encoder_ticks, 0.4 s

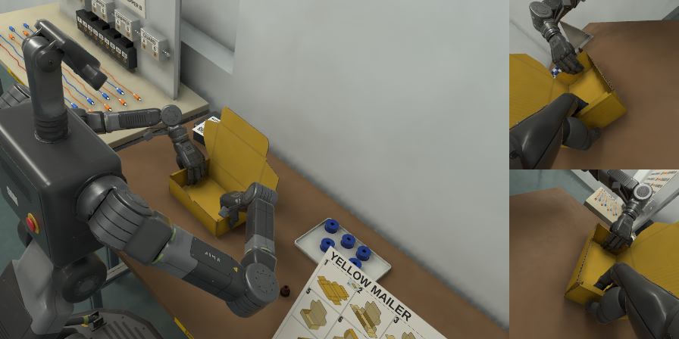R joints 46 41 -60 96 83 -60 -42, 435 -110 37, 0 3 -100, 16 99 3, 4, tips 15 32 124, 18 50 124, 6 52 125, -12 55 121, -27 56 110. L joints 39 30 -42 83 80 -75 -62, 461 121 18, 1 -5 -100, 0 100 -5, 3, tips 15 -40 123, 20 -57 124, 4 -58 125, -12 -59 121, -27 -60 109. Torso joints 313. Base. Camera -322 -838 1171, 57 49 -66, 73 -68 12
2577,2515,1369,3136,2987,1368,1569,4,15,32,124,18,50,124,6,52,125,-12,55,121,-27,56,110,2491,2393,1574,2990,2955,1192,1337,3,15,-40,123,20,-57,124,4,-58,125,-12,-59,121,-27,-60,109,313,0,0,2048

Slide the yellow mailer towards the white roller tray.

2574,2514,1369,3134,2984,1373,1570,0,19,64,110,20,37,118,5,41,120,-12,50,119,-26,52,108,2490,2392,1573,2987,2952,1194,1336,0,18,-68,108,20,-42,118,5,-50,122,-12,-54,120,-27,-60,109,313,0,0,2048
